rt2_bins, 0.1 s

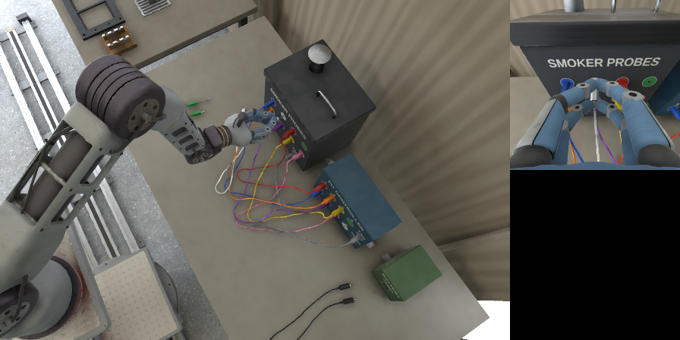R 809 190 186, 93 3 -37, 4 -100 1, 0, tips 19 -4 148, 18 7 148, -18 8 147, -18 -10 147. Base. Camera 538 -224 1175, 16 29 -95, 88 -47 0

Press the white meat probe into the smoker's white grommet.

0 132 128 128 128 128 128 255 128 128 128 128 128 128 128 128 128 128 128 128 128 128 128
